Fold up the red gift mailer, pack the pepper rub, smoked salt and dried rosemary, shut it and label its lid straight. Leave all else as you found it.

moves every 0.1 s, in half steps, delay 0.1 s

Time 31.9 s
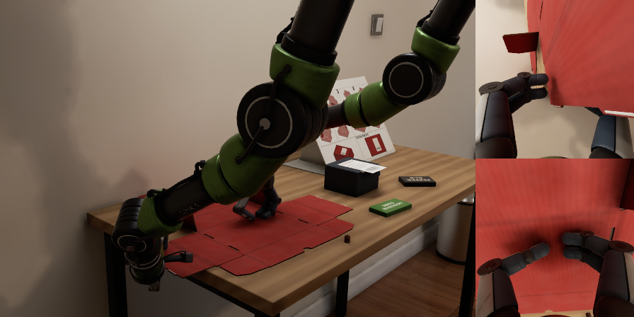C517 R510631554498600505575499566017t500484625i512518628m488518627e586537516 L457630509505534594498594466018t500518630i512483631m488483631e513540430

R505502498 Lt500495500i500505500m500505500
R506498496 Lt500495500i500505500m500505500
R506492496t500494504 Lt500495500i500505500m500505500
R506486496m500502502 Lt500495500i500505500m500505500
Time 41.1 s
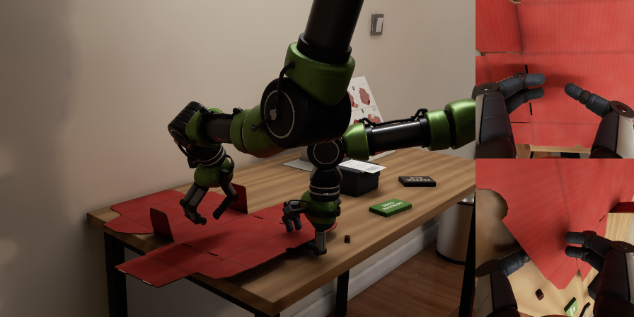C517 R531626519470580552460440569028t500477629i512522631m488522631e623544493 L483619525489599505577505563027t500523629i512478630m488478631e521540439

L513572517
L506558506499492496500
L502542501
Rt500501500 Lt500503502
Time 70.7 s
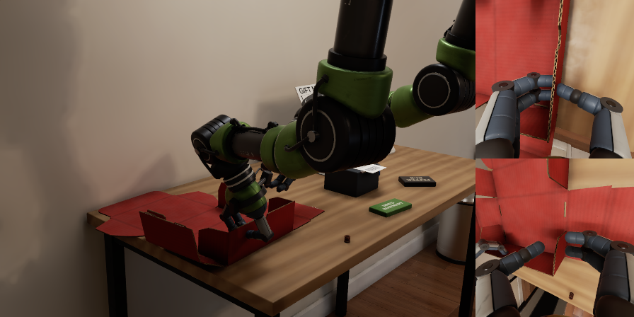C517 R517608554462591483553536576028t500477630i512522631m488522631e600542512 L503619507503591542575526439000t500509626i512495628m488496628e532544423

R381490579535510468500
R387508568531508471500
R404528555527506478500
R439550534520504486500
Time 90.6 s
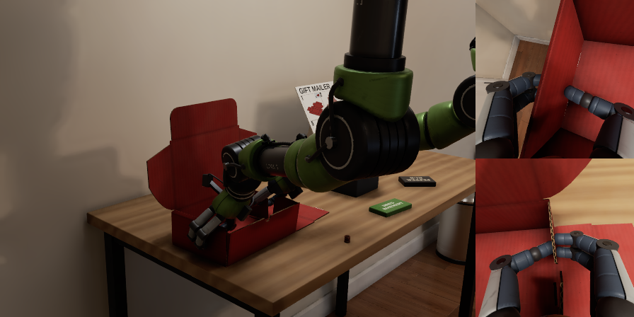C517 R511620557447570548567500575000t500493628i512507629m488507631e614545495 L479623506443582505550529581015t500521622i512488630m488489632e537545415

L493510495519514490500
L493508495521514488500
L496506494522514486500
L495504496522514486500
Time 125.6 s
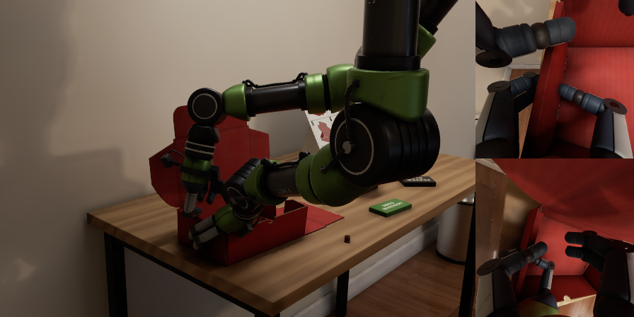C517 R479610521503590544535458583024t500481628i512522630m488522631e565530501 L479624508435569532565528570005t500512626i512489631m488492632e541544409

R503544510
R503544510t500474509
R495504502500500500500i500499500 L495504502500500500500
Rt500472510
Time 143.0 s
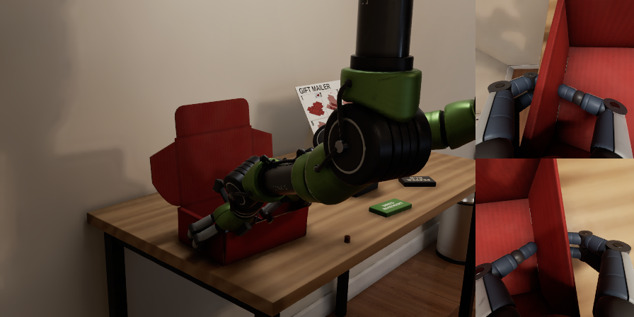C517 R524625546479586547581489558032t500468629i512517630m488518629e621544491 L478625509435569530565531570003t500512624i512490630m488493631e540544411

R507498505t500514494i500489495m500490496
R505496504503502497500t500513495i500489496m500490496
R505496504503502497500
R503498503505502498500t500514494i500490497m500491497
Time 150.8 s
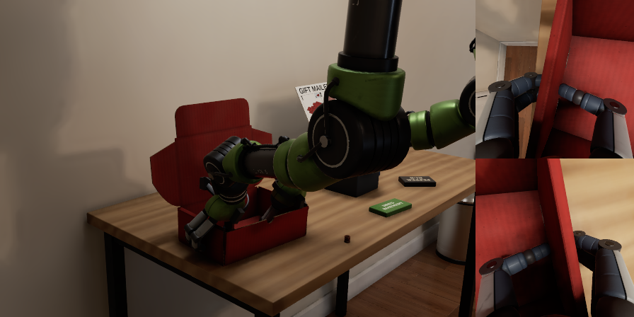C517 R526630548494587548582477553006t500486624i512509630m488510629e615545494 L479626509452586515567525570004t500512626i512491630m488491632e536545418

Rt500497502
Rt500496502
R504510499t500496503m500500502
Rt500495503
Ri500499499
Rt500495504
Rt500495504
Rt500494504m500501502
R503508499t500491504i500502499m500504502
R500496500503500499500t500490505i500503499
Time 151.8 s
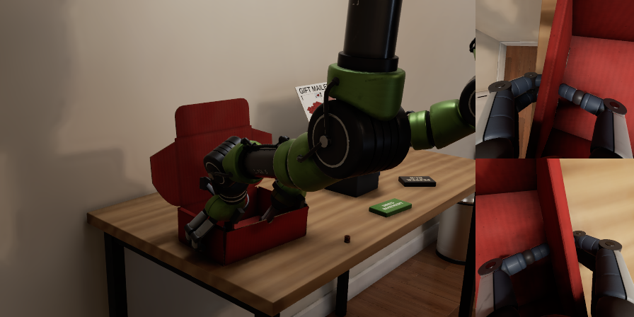C517 R526629548494588548582477553007t500485624i512509630m488509629e615545494 L479626509452586515567525570004t500512626i512491630m488491632e536545418

R497484503504502501500t500490505m500505502
R488478515509502505500t500491505i500501501m500502501 Lt500498499i500504499
R478480526514500509500i500500501m500500499
R477492528514500509500t500499501m500499499
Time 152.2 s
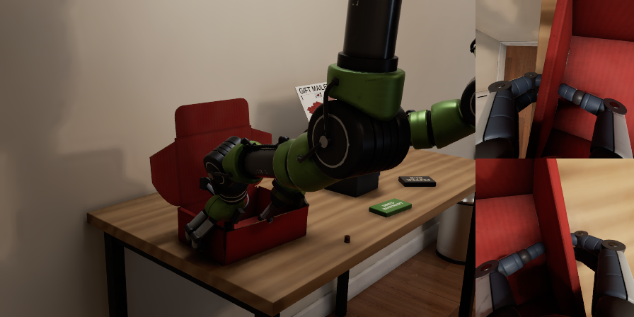C517 R525628548493587549582477552020t500476628i512512629m488514631e615545494 L479626509452586515567525570004t500512626i512491630m488491632e536545418

R484504522510500508500t500502499
R492514512t500503498
R496518505503500503500t500504498
R499518502t500504498
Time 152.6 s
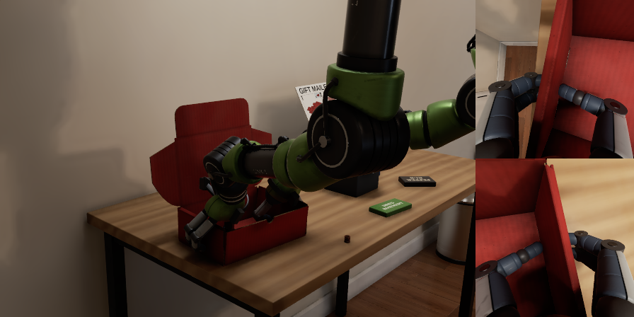C517 R522627552489583554583477551020t500476628i512512630m488513630e614545495 L479626509452586515567525570004t500512625i512491630m488492631e536545418

R502518501t500504498
Rt500503499
R503516499t500503499
hold
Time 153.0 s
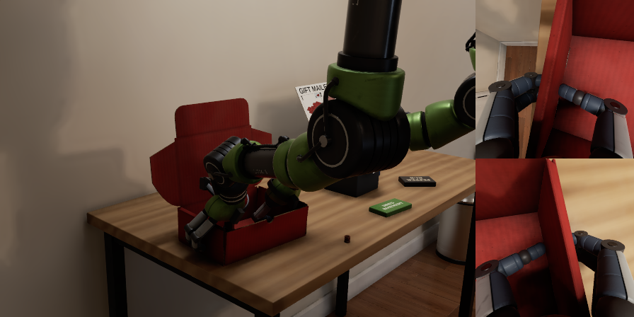C517 R521629553488583555583478551015t500480626i512512630m488512630e613544495 L479626509452586515567525570004t500512625i512491631m488492631e536544418

Rt500502500
R504512499
hold
hold
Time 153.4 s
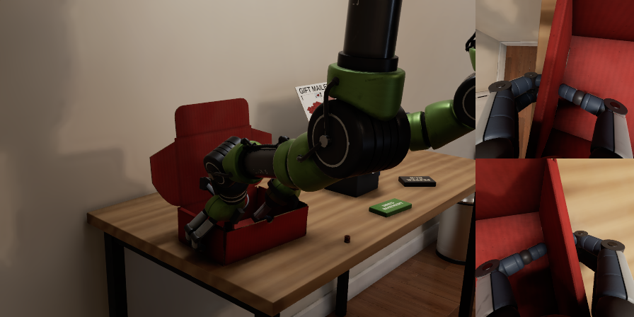C517 R521629553487583554583479552014t500481625i512512630m488512630e613545495 L479626509452586515567525570004t500512625i512491631m488491631e536545418

R504500499503502499500t500497503i500507500m500507500
R502490501502500501500t500495504m500509500
R500478500500500500500t500493505m500509500
R497472501499498504500t500493504m500506500
R497474501497496508500t500498502i500500501m500502500
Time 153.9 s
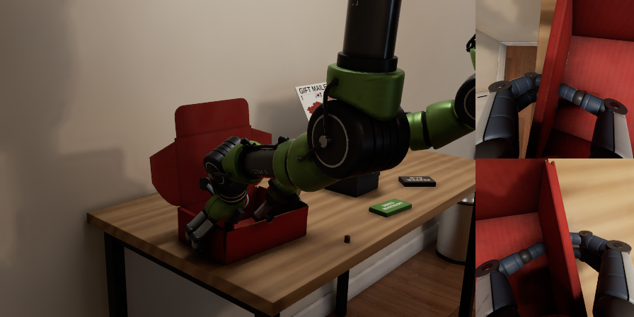C517 R521628553487584553583480552025t500477628i512518630m488520630e614545495 L479626509452586515567525570004t500512625i512491631m488492631e536545418

R499484502495492513500t500504499i500498500m500497500
R499494502494488517500t500508497i500496499m500494499
R499498504493488519500t500508496i500496498m500494499
R499504504497492516500
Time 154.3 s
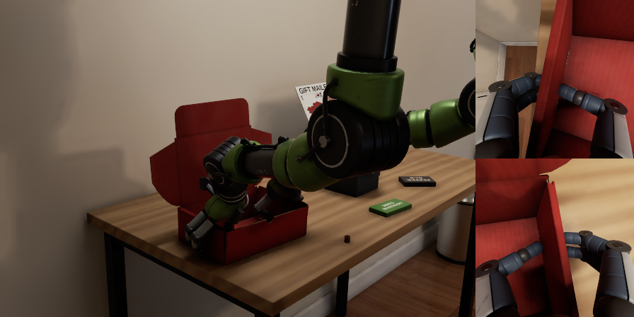C517 R520625553480584551582486556025t500476630i512517630m488519630e616545494 L479626509452586515567525570004t500512625i512491631m488492631e536545418

R501510503500496511500t500501501i500504501m500502501
R500516500
R502518501505498504500
R500514500503500503500t500500502
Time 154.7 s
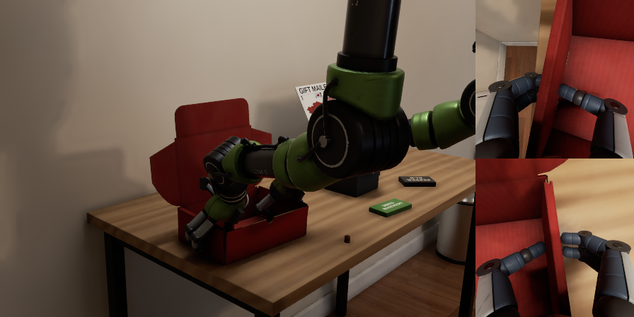C517 R520626553472583549580492559021t500479629i512518630m488518630e616545493 L479626509452586515567525570004t500512625i512491631m488492631e536545418

hold
hold
Rt500501500
Rt500501499
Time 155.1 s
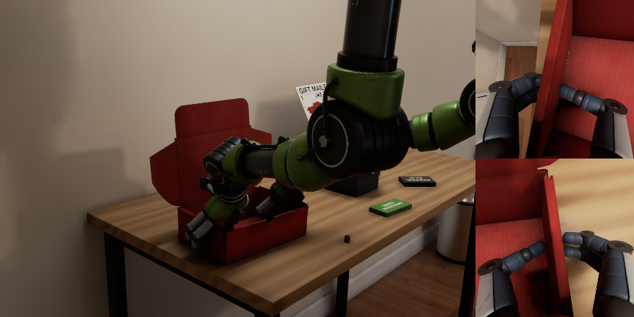C517 R520627553471582550581492559023t500479631i512519630m488519630e616545493 L479626509452586515567525570004t500512625i512491631m488492631e536545418

hold
hold
Rt500501499i500495500m500495500
hold
R504506501i500495500m500495500
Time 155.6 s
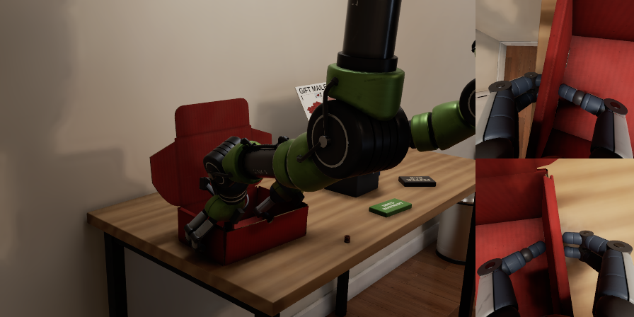C517 R520627553472582550581492559021t500479630i512517631m488517630e616545493 L479626509452586515567525570004t500512625i512491631m488492631e536545418

Ri500495500m500495500
Ri500495500m500495500
Ri500495500m500495500
Ri500495500m500495500
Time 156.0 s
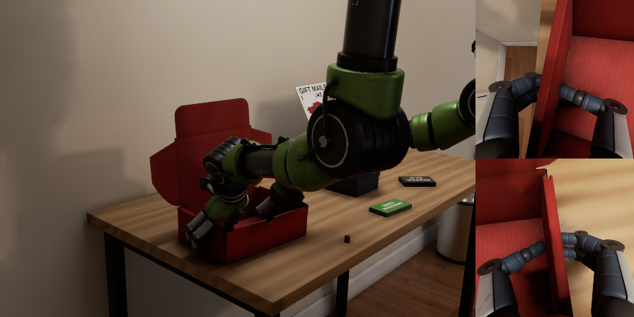C517 R520627554472582550581492558015t500479630i512511631m488511631e616545493 L479626509452586515567525570004t500512625i512491631m488492631e536545418

R503506499t500505497i500498498m500498498
Rt500513493i500493495m500493495
Rt500519488i500488492m500488492
Rt500516489i500486491m500486491
Rt500512494i500484491m500484491
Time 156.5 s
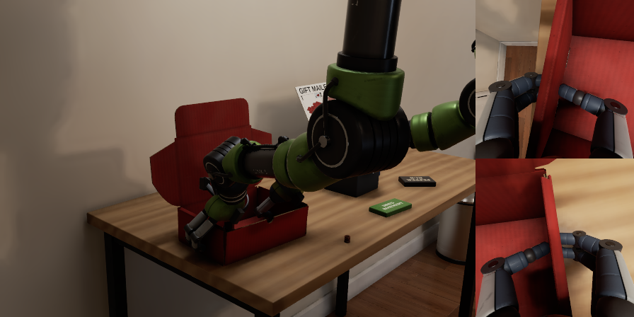C517 R520627554473582550581492558004t500488625i512509630m488510630e616545493 L479626509452586515567525570004t500512625i512491631m488492631e536545418

R503504499
hold
Rm500485490
Ri500485490
R503506499
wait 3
R503506499502496505500t500507497i500488492m500488492
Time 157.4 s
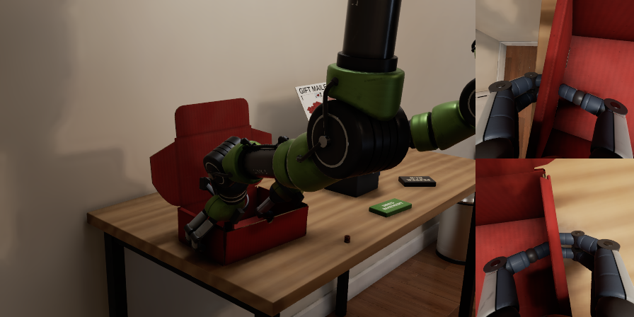C517 R520627554473582551581491557003t500488626i512508630m488508630e616545493 L479626509452586515567525570004t500512625i512491631m488492631e536545418

R503508499t500504499i500491494m500490494
R503510499504496508500t500501501i500493495m500492495
R503514499506496508500t500499502i500494496m500493496
R503518499506496508500t500498502m500494496
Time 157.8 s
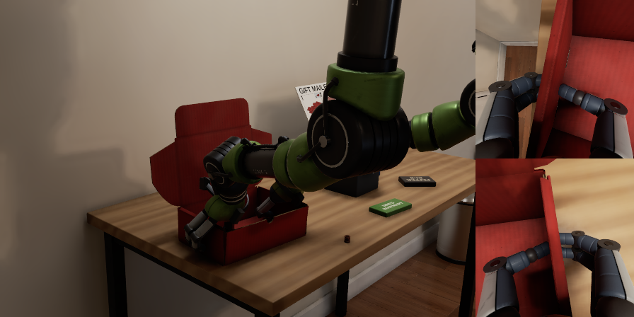C517 R520627554473581552582491557004t500488627i512508630m488509630e616545493 L479626509452586515567525570004t500512625i512491631m488492631e536545418

R503522499506494508500t500501499i500496498m500496498
R503524499507494511500
R503526497t500501499i500497499m500497499
hold
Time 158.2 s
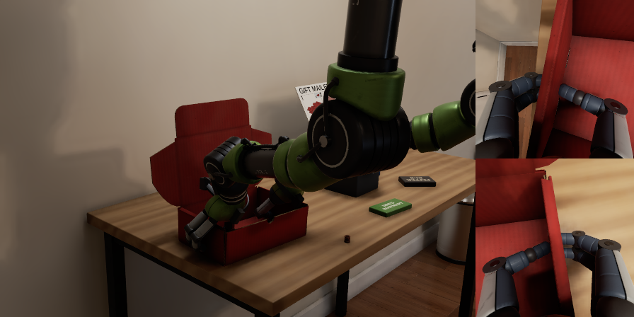C517 R520627554472579554581489558005t500487627i512509630m488509630e616545493 L479626509452586515567525570004t500513625i512491631m488492631e535544418

hold
hold
R508526496
hold
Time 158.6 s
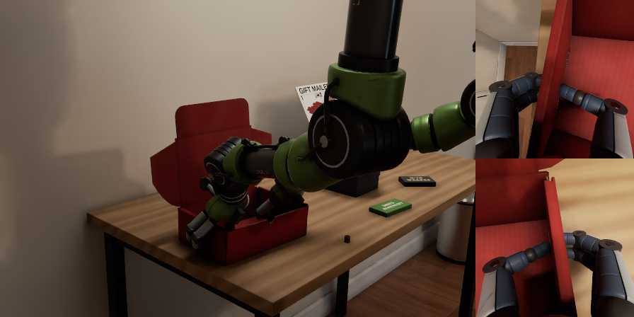C517 R519627554471578555581489558006t500487627i512510631m488510630e616545493 L479626508452586515567525570004t500513625i512491631m488492631e536545418

Rm500497499
Rt500499500
Ri500496498
hold
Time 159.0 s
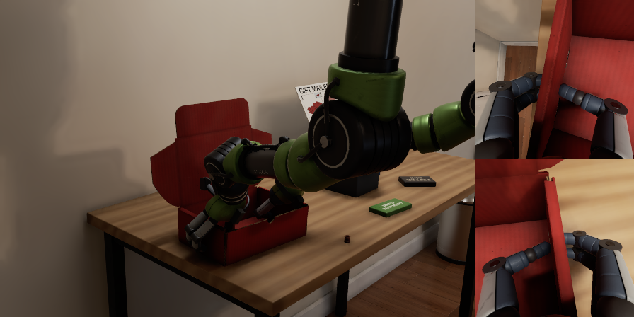C517 R519627554471578555581489558007t500486627i512510631m488510630e616545493 L479626508452586515567525570004t500513625i512491631m488492631e536545418

hold
R508526494i500496499 Lm500505497
Lm500504498
Lt500499500i500501499m500502499
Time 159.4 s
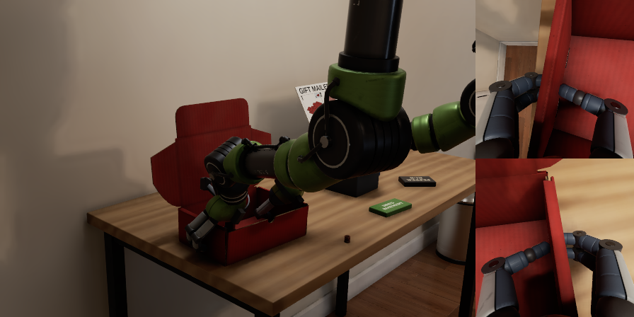C517 R519627554471578555581489558007t500486627i512510630m488510630e616545494 L479626508452586515567525570004t500513625i512491631m488492631e536545418

Lt500501500i500499500m500499500
R508528494 L499504502t500502500i500498500m500498500
Lt500503500i500497500m500497499
Lt500504501i500496500m500496500
R505520493 Lt500503501
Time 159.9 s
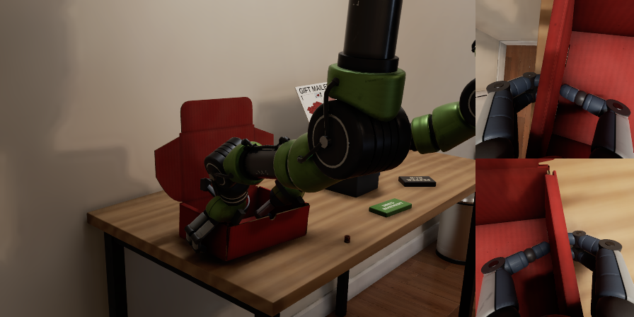C517 R520628555471579555581489558007t500485627i512510630m488510630e615545494 L479626508452586515567525570008t500515624i512489631m488489631e536545418

Lt500503501
R506518494499496508500 Lt500503501
hold
Lt500503502
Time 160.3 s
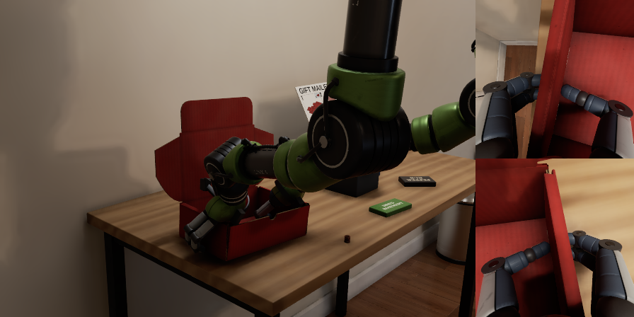C517 R519628555471578555582490557007t500485627i512510630m488510630e615545494 L479626508452586515567525570013t500517624i512486631m488487631e536545418

R505520493 L497500508504502499500t500503502
L493498513509502499500
L490498518513502498500
L486498521515502499500t500502502
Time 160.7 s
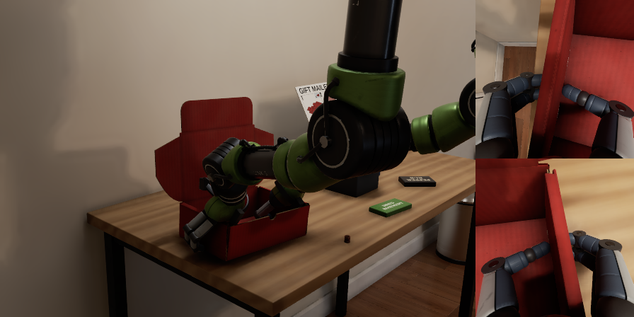C517 R519628555471578555582490557007t500485627i512510630m488510629e615545494 L479626509453586518567522570014t500518625i512486631m488487631e536545418

L486500521517504500500
L486500521519508500500
R506518494 L486502521520510498500
R506516494 L484502520522510499500
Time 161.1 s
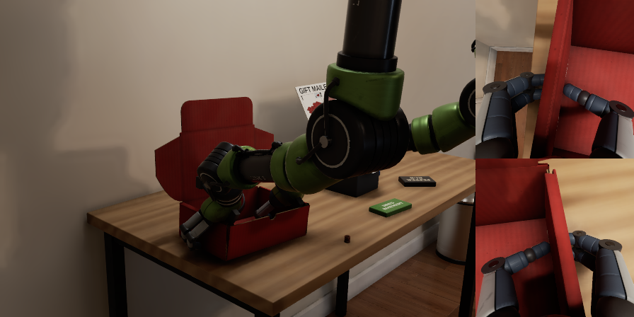C517 R519628555471578555582490557007t500485627i512510631m488510629e615545494 L477626513454584528569515570016t500520627i512486631m488487631e535545418

L486506516517508500500t500499500
R507516492 L488510509513504500500t500498499
L492514504
L495514502504502499500t500497498
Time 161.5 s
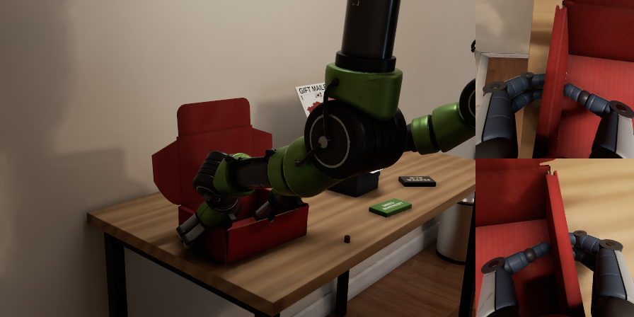C517 R519628555471577557581488557009t500486627i512511631m488511630e615545494 L476627515454581536571510569016t500520627i512486631m488487631e535545419

R510516495 L495512502
Rm500495499 Lt500497498
hold
hold
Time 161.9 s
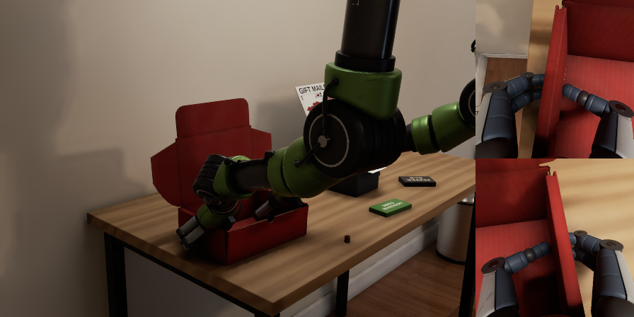C517 R519628555471577557581488557009t500486627i512512631m488512630e615545494 L475627515454581536571509569014t500518626i512486631m488487631e534544419

hold
hold
hold
hold
hold
hold
hold
hold
hold
hold
hold
hold
Lt500499500
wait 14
Rt500502499i500493497m500494498 L496506501506502502500t500504504i500505500m500506499
R510516495t500508495i500489494m500489495
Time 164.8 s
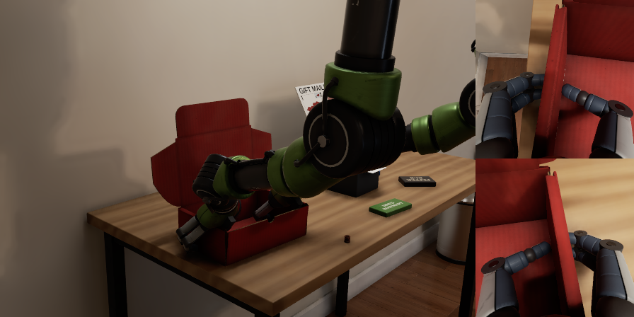C517 R519628555471577557581488557009t500486627i512512631m488512630e615545494 L475627515454581536571509569014t500518626i512486631m488487631e534544419

R510514497t500514491i500484491m500484492 L498504499507502505500t500504503i500505500m500501499
Rt500513491i500483490m500483491 Lt500497499i500502498m500503498
Rt500510493i500483490 L498506499508504503500t500488493i500507495m500508495
R507512498 L501506498508504503500t500481488i500512492m500513492
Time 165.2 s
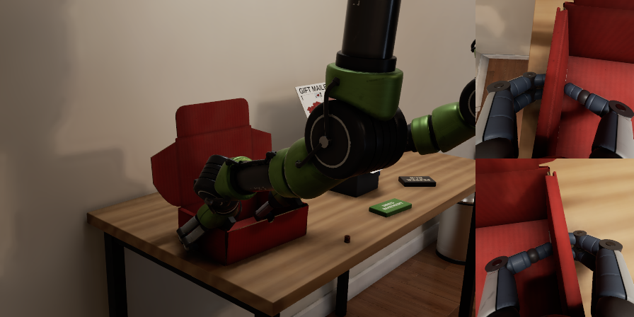C517 R519628555471577557581488557003t500491624i512511631m488511630e615545494 L475627515453580537571510570014t500520629i512489631m488489631e535545419

L501506498t500483489i500514491m500515491
Lt500486492i500515491m500516491
Rt500510494 L501506498i500516490m500517490
L501506498508506501500t500491495i500516490m500517490
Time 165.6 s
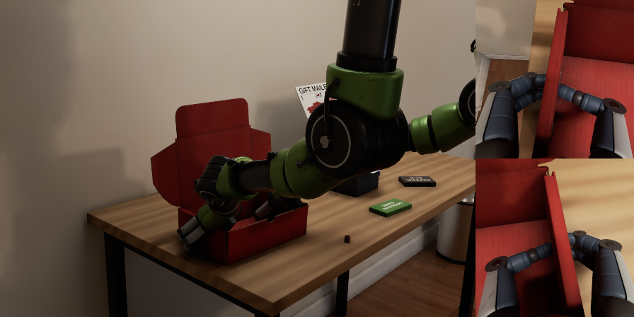C517 R519628555471577557582488557003t500491625i512510631m488510630e615545494 L475627515451579536570511571003t500510624i512491630m488491630e535545418

hold
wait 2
L501508498511508500500t500493497i500513492m500513492
L501508498513510500500t500497500i500510494m500511494
L501512498515510501500t500500502i500508496m500509496
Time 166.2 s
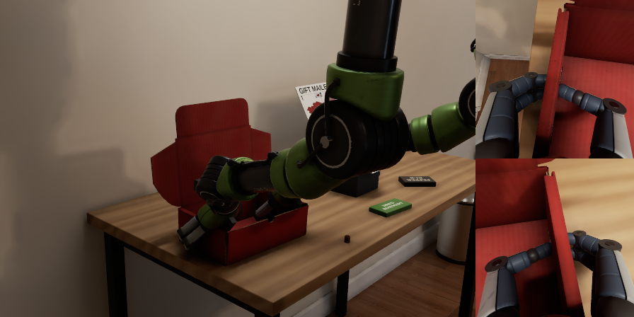C517 R519628555471577557582488557003t500491625i512510631m488510630e615545494 L475627514451579537570510571003t500511625i512491631m488491631e535545418

L501516498515510501500t500501502i500507496m500508496
L501522498516512502500t500500501i500506497m500507497
Rt500511492 L501526498517510500500t500500501i500505497m500506497
L501530496519508494500t500501500
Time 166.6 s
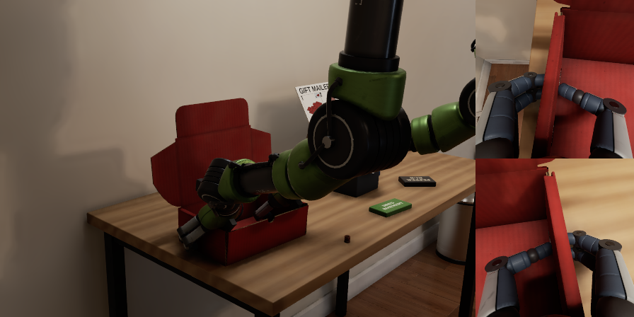C517 R519628555471577557582488557003t500491625i512510631m488510630e615545494 L475627515449576540571512569005t500512627i512489632m488490631e535544418

L501536492m500506497
L501538490514506490500i500507497
Lt500501501i500507497
Lt500501501
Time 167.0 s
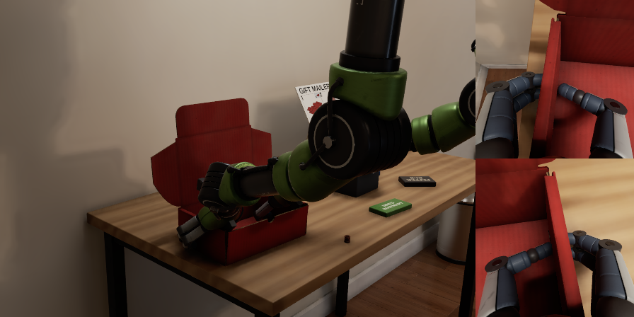C517 R519628555471577557582488557003t500491625i512510631m488510630e615545494 L475626516449573544573510568009t500513627i512487632m488488632e535544418

hold
Lm500508497
Lt500501500
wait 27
R507508498t500509494i500486492m500486492 L501532485504500489500
R504506499492494506500t500504498i500494497m500494497 L500522487500496489500t500502500i500504497m500504497
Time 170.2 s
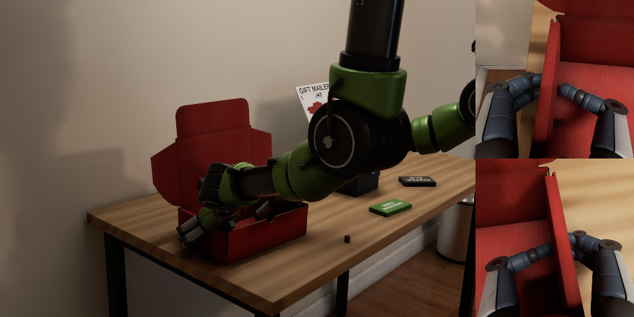C517 R519628555471577557582488557003t500491625i512510631m488510630e615545494 L475626517449573545573510567011t500515628i512487633m488487632e535545418

R504502499492494504500t500499500i500500501m500500501 L501512490495496490500t500508501i500494498m500494498
R504498501t500498500i500501500m500501500 L502502494497496490500t500513502i500486499m500486499
R504496499492492506500t500497500i500503500m500503500 L503496499501500492500t500512502i500485500m500484500
R504492499t500497500i500504500m500504500 L499490502
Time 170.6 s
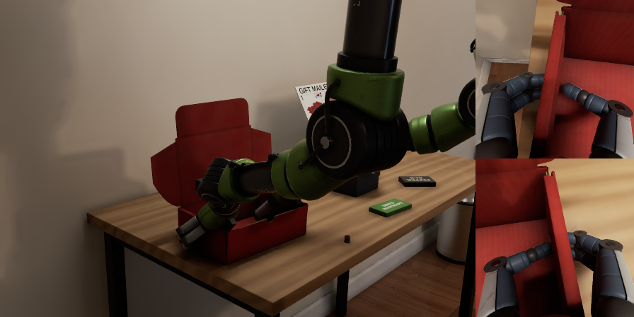C517 R519628555472578556582489556006t500489625i512512632m488512631e615545494 L475627515450578537570511571022t500522629i512482631m488483631e535545418

R505490498492492504500t500488502i500513499m500512499 L501490498505506498500t500503500
R506490496t500485503i500518498m500517499 L501490496504506495500
R506484496492494504500t500488503i500514498m500515499 L502488494503506492500
R504476495490494503500t500493502i500506500m500506500 L501486496501506492500
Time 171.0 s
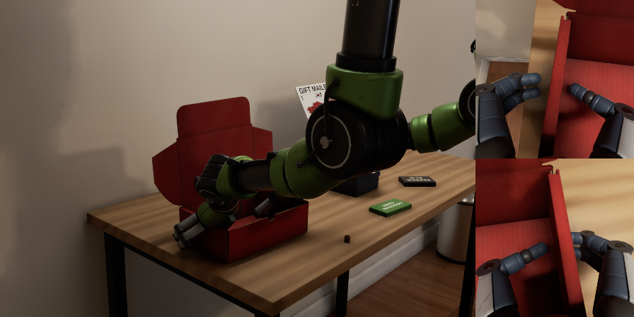C517 R519627555470579554581491558027t500479627i512523631m488523630e616545493 L475626516451578538571510570039t500529630i512472631m488472631e535545418

R501472496490494503500i500500501 L503482497501504492500
R503472497491494501500t500498501 L503482497500504494500
R503480497494496500500i500499500m500499500
L503492499
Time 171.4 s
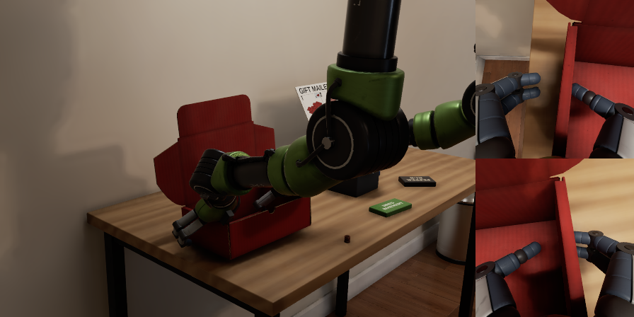C517 R519623554467581549579495561040t500472629i512529631m488529630e617545492 L475623515456580540573507568040t500529629i512472631m488472631e536545417

hold
hold
hold
hold
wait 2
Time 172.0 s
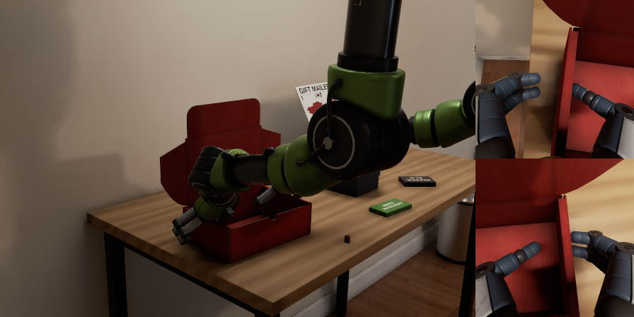C517 R520622554467582547578495562040t500471629i512528631m488529630e617545492 L475622515457581540573506568040t500529629i512472631m488472631e536545417

L502500501
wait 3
R516474503494500498500 L513472500497504490500
R528446506487502495500 L523442502493510483500
R532412501481500493500 L527406497489510477500
R532388494479498493500 L525384490488508479500
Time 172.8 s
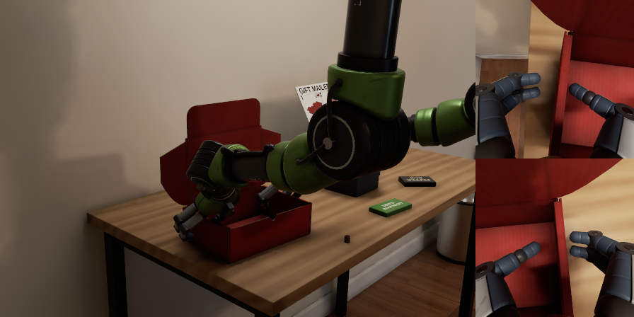C517 R521619555468583545578496562040t500471630i512528631m488529630e619545491 L477619516461583540575504566040t500529629i512472631m488472631e536545417

R545382499 L526362486491504484500
R564384510 L532348488
R579388517 L536340489
R586390520 L537346490
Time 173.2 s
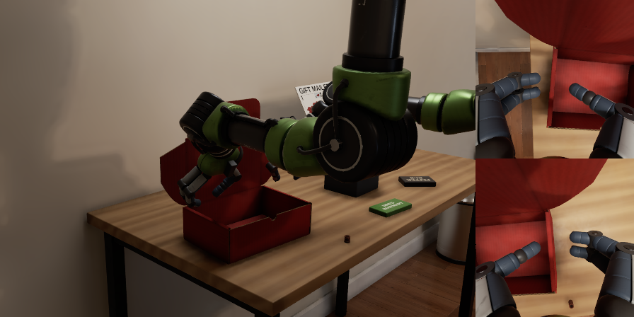C517 R528600555470588537578500563040t500471630i512528631m488529630e622544487 L481598514471588537578500563040t500529629i512472631m488472631e538545415

R588392520 L528390493
R584398519 L517440495
R561426513
hold
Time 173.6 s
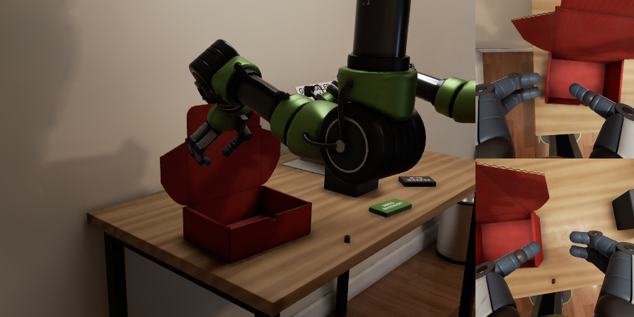C517 R542582558470588537578500563040t500471630i512528631m488529630e625543481 L486578513471589536577500563040t500529629i512472631m488472631e539545413

R512486502
hold
R503498499500500500500
hold
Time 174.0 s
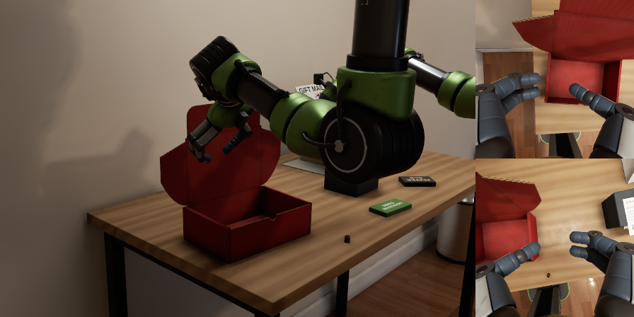C517 R546578559470588537578500563040t500471630i512528631m488529630e625543480 L486577513471589536577500563040t500529629i512472631m488472631e539545413

hold
Lt500502503i500498502m500498502
Lt500513511i500488510m500489510
Lt500529517i500472516m500472516
Lt500538513i500466513m500466513
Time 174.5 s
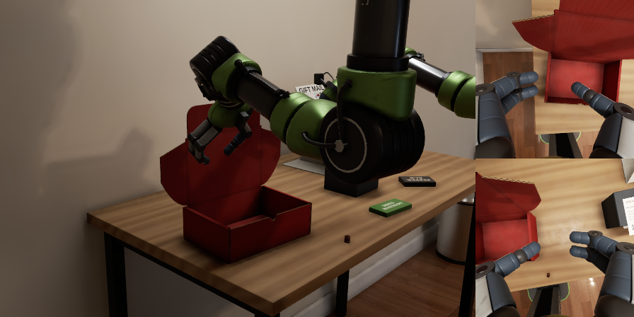C517 R546577559470588537578500563040t500471630i512528631m488529630e625543480 L486577513471589536577500563055t500537637i512465638m488465638e539545413

Lt500531505i500471506m500471506
hold
Lt500508499i500490499m500490499
hold
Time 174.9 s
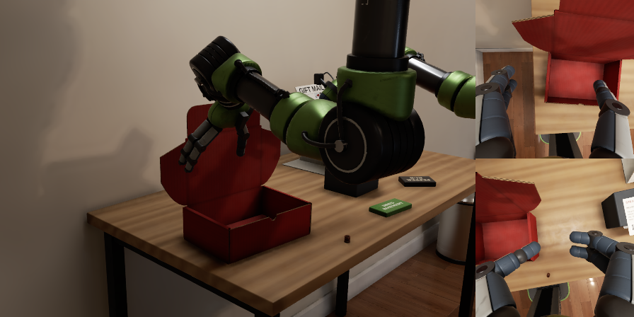C517 R546577559470588537578500563040t500471630i512528631m488529630e625543480 L486577513471589536577500563125t500573646i512430648m488431647e539545413

hold
Rt500498502i500501502m500501502
Rt500487510i500511510m500511510
Rt500471516i500528516m500528516
Rt500462514i500534514m500534514
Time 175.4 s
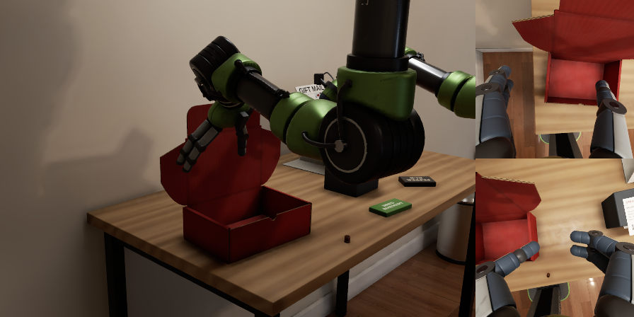C517 R546577559470588537578500563047t500467633i512532634m488532634e625543480 L486577513471589536577500563126t500576646i512426647m488426647e539545413

Rt500469506i500529506m500529506
Rm500515501
Rt500492499i500510499m500510499
hold
